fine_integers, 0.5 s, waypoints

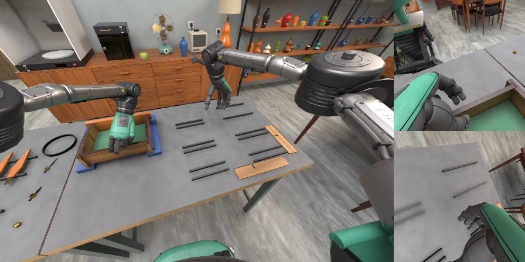R 612 -185 159, -31 25 -92, 51 -77 -38, 81, tips 15 -1 124, 21 95 125, 4 95 125, -12 96 122, -28 95 107. L 499 230 98, 0 43 -90, 100 8 4, 26, tips 15 -26 124, 24 -67 125, 6 -67 125, -10 -41 65, -21 -39 60. Base. Head -10 40. Camera 118 -15 508, 70 -14 -70, -18 -98 1
61184,-18537,15880,-26610,-8311,3238,8104,1501,-111,12431,2083,9460,12510,357,9526,12499,-1232,9555,12169,-2808,9504,10705,49853,22978,9818,-18926,-20725,-4713,2572,1486,-2632,12444,2356,-6704,12535,650,-6704,12529,-990,-4115,6533,-2142,-3892,5982,0,0,0,-1785,6990

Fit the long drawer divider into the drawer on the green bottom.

61162,-18535,15895,-26613,-8312,3234,8141,1492,-111,12428,2088,9465,12508,358,9591,12495,-1295,9585,12172,-2821,9601,10661,49687,22916,25715,-18913,-20763,-4884,2583,1471,-2636,12444,2342,-6722,12533,654,-6722,12527,-993,-4043,6544,-2053,-3840,5920,-3,-11,-1,-1785,6990
